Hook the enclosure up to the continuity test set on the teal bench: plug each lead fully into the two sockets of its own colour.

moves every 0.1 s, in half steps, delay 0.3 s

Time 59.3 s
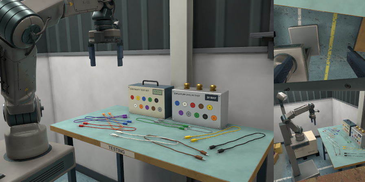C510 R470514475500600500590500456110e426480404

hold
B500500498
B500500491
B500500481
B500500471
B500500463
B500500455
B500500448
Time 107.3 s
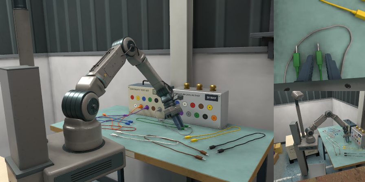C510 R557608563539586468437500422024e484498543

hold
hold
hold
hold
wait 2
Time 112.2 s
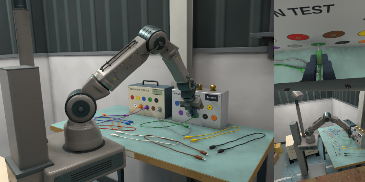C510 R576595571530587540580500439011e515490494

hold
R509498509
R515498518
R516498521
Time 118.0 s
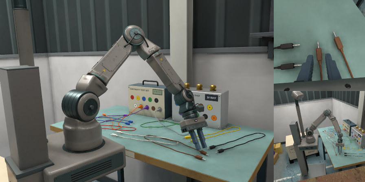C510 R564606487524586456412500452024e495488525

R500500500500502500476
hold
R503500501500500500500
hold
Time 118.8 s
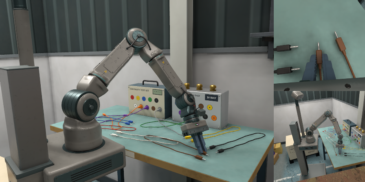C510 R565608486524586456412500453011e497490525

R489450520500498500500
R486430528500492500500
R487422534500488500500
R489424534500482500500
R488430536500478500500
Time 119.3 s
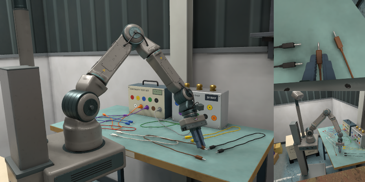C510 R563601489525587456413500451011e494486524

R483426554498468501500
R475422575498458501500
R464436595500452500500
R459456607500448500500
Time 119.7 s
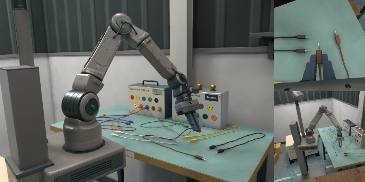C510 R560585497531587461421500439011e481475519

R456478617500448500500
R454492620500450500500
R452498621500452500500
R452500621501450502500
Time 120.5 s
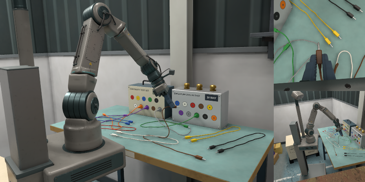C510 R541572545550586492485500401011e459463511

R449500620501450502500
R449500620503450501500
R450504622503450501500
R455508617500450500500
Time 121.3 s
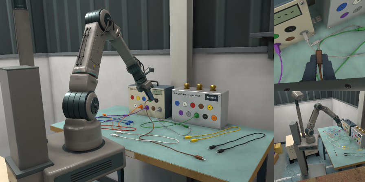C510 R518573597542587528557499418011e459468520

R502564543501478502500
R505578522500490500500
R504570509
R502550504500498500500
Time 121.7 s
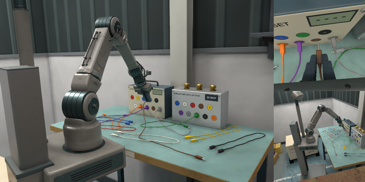C510 R515581613532587538577500436011e468474526

R502524499
R501508497
hold
hold
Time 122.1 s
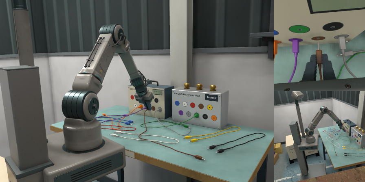C510 R516594615530587539579500439011e471482535

R503496503
R505496506
R509500509
R512504512
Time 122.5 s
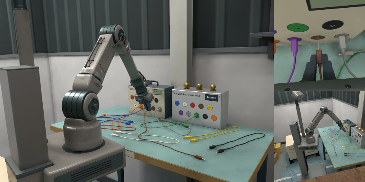C510 R516594615530587539579500439011e471482535

R513504514
R509502511502500499500
R508500507
R504500505
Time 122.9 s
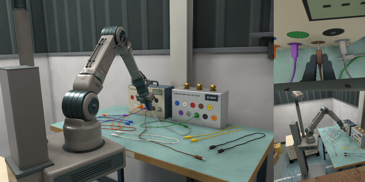C510 R517594617530587539579500439011e472484536

hold
hold
R510500513
R516500521
R519500522
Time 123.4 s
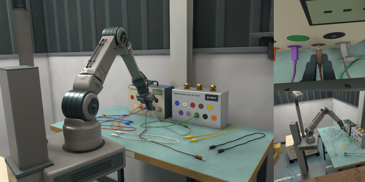C510 R518594618530587539579500439011e473485537

R520500524
R520500524
hold
hold
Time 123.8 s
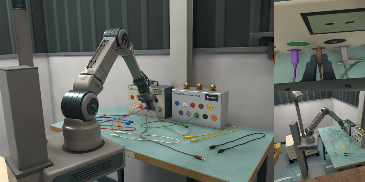C510 R519594620530587538579500439011e475486537

R506500508
R498498501
R497498497
hold
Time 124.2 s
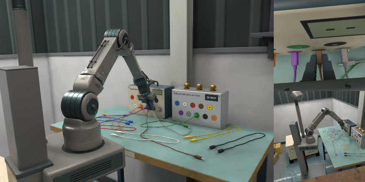C510 R520594620530588538579500439011e476487538

hold
R502498499500500500510
R502498499500500500509
hold
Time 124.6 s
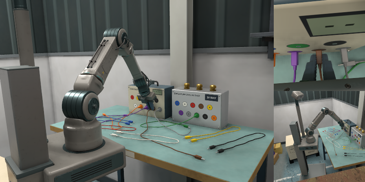C510 R520594620531587539579500439011e474486537

hold
hold
hold
R491476489
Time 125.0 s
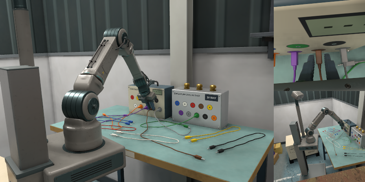C510 R520594620531587539579500439020e475486537

R486454474500504500510e485462467
R491448451500514500500e472454462
R503460435500526500500e460458470
R518478433500538500500e454472486
R530490436499548498500e455490503
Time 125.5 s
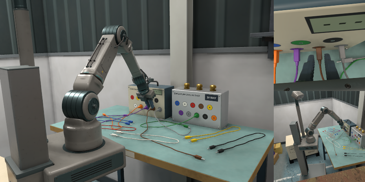C510 R518589618531587539578500438020e473482534

R540498442499556498500e463502515
R544500447498560501500e471510524
R544500451498560501500e479516527
R544500456500560500500
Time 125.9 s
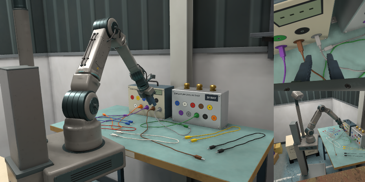C510 R522583604541586530559500419030e464475530

R543500459500562500500
R543500459499560498500
R543502459499560498500
R545502460502560499500
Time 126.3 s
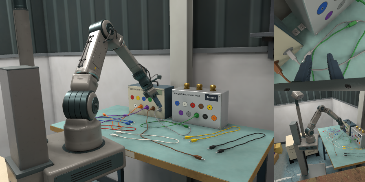C510 R531583593549587509517500401030e459478535

R550504460504560498500
R552508461505558498500
R556514468508550494500
R556522474510538493500
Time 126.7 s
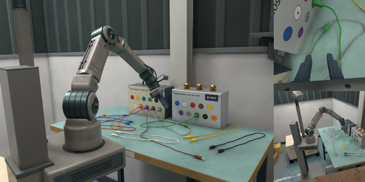C510 R541584584548586486471501404030e461485541

R547532478508524494500
R534538482505514496500
R517526490
R505508498
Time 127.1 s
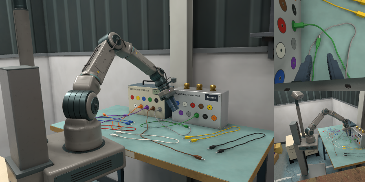C510 R553587577543586474438508422030e468493546

hold
hold
R506518495506512493492
R515536489512522488500
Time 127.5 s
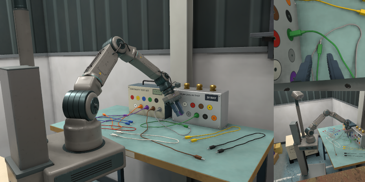C510 R558592575543586473433510427030e471497548

R520548486511524486500
R524550485509522487500
R519546489507514492500
R516534491
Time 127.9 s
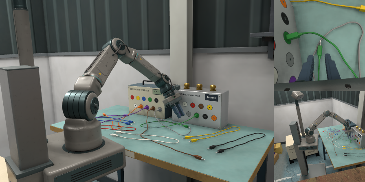C510 R560596574545585473428517433022e471499550

R508518494
hold
hold
R500500500500500500478
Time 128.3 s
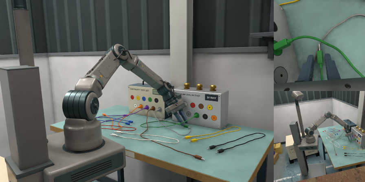C510 R564605572547584472422524442022e473507553

hold
hold
hold
hold
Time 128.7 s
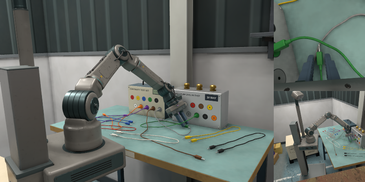C510 R564606571547584472422524442012e474507553

hold
R500502500500500500510
R500502500500500500508
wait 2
R500502500
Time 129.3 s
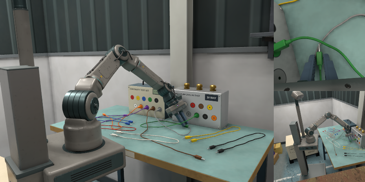C510 R564606571547584472422524442021e473507553

R500506500
R498508501500500500481
hold
R500504500
hold
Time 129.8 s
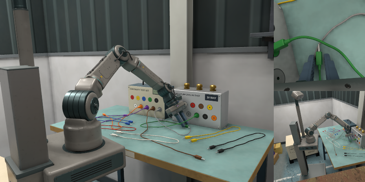C510 R564607572547584472422524442019e474508554

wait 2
R487480506
R475452512499498503500
R460422509496492506500
R448406502492486510500
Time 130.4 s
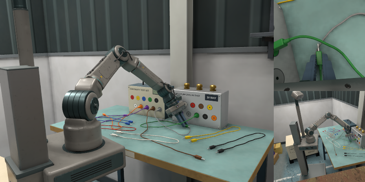C510 R564607572547584472422524442011e473508554

R437396496486476513500e462414449
R430396497483466516500
R430410506484454514500
R430428516485446511500
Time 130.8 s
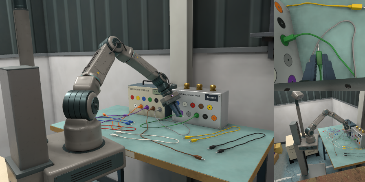C510 R554589573545585473426518435011e467496549

R432448529488440508500
R438466537493440503500
R445482543496440502500
R448490546496440502500
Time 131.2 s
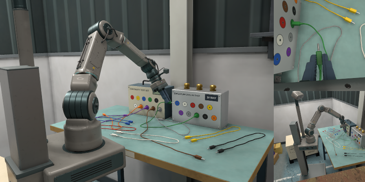C510 R539571575546586479454503411011e458479536

R449496547498440501500
R450500549501440502500
R452500553501440502500
R455500556501440502500
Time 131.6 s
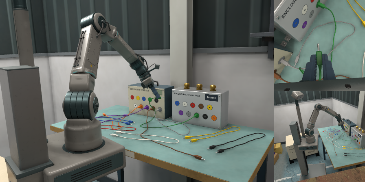C510 R526568584550586499498500400011e452471526

R456502562499440503500
R458502567499442503500
R471504571500450504500
R486510570498458505500
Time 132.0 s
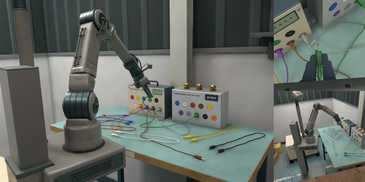C510 R515568595545587521543500410011e452468521

R497526572498466505500
R501542565497472503500
R504548542498484501500
R505544515
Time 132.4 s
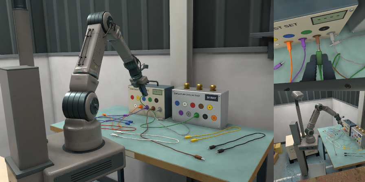C510 R510569611532588534572500431011e460470522

R503526501
hold
R500500500
hold
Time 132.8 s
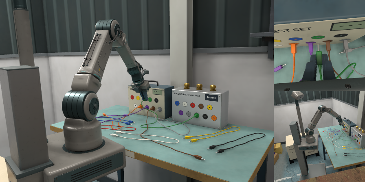C510 R510579618528589535579500439011e467477530

hold
R503496503
R507494506
R509500509
R510506513
R511504515
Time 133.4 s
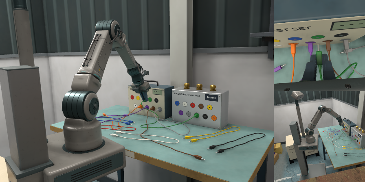C510 R510579619528589536579500438011e467477531

R509500511
R507500506
hold
hold
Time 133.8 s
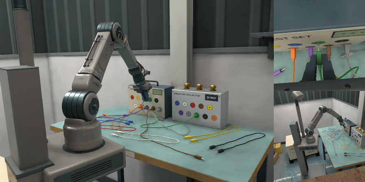C510 R513579622528589535579499438011e469479533

R509500509
R515500518
R519500522
R519500522
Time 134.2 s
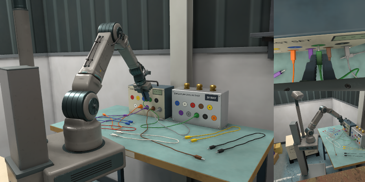C510 R513580622528589535579500438011e469480533

R519500522
R517500523
hold
hold
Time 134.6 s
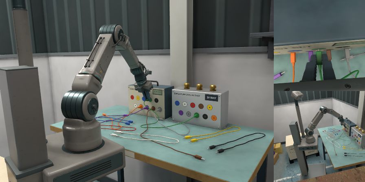C510 R514579624527590534579499438011e471482535

R508500512505500498510
R502498504505500498507
R496502495
R495498494504498498500
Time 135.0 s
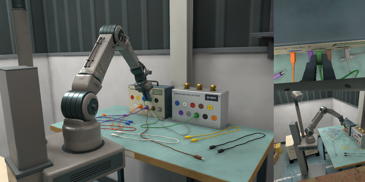C510 R514580624527590533579499438011e471483535

R498502496506498495500
R499508498508500494500
R497504499506500495500
R499500498
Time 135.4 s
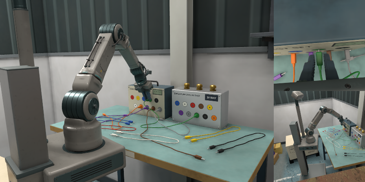C510 R515579624528589536579500439018e470481534

hold
R500500500500500500482
hold
hold
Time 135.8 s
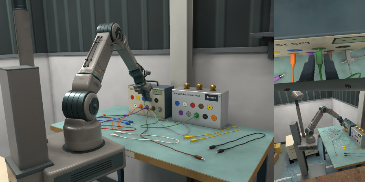C510 R514580624531586540579500439018e468480534

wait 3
R505500506
R510500513
R516500521
R520500524
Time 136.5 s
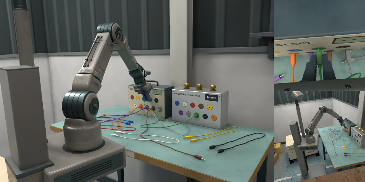C510 R514580624531586540579500439011e468480534

R515500519
hold
hold
R506500508
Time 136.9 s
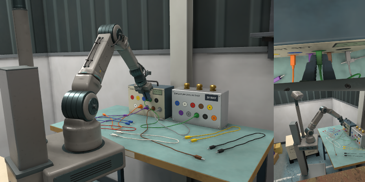C510 R515580625530588538579499439011e469482535

R498500501
R497498499
hold
R499498498
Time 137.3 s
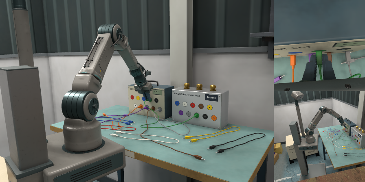C510 R515580625531587539579500439011e469482535

hold
R499498498500500500510
R500498500500500500509
hold
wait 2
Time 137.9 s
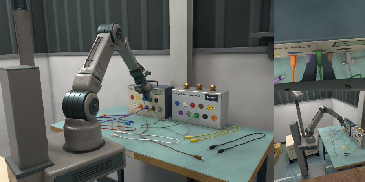C510 R515580625531587539579500439011e468481535

hold
hold
R493478490
R487456475500498500512
R486450456500490500500
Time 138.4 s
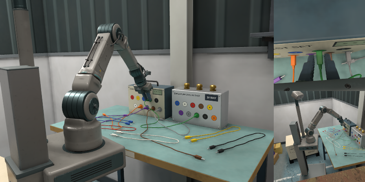C510 R515580625531586540579500439020e468481535

R495462441500480500500
R508480439501468502500
R515494445501458502500
R518498457500450500500
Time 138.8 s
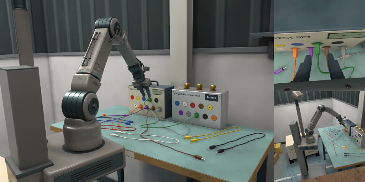C510 R512572618529586541582500443032e467475528

R518498468500446500500
R517498475500444500500
R519498478500442500500
R517500479502442499500
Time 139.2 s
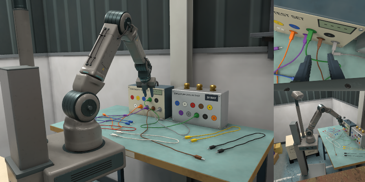C510 R516570607514587548596499473032e480471512

R519504478502442499500
R521508479502442495500
R525518478504444489500
R531532477511448480500
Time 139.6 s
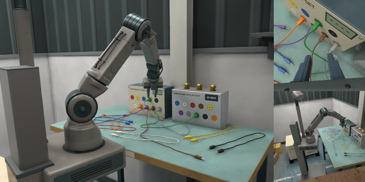C510 R519571602493587550599499516032e500477500

R538546476516454473500
R540564482522462466500
R539576489525472464500
R528568503521482473500
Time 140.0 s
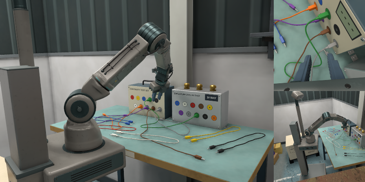C510 R526576597482586549583487554032e514488492

R514552511513492485500
R505530511
R502510504
R502500499500500500500
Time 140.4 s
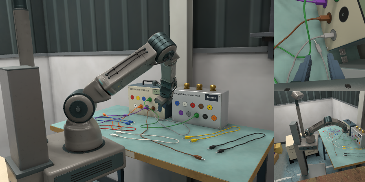C510 R533591596490580559566461564032e523498487

hold
R499502503500500500496
R498516510500502500500
R496534520500504500500
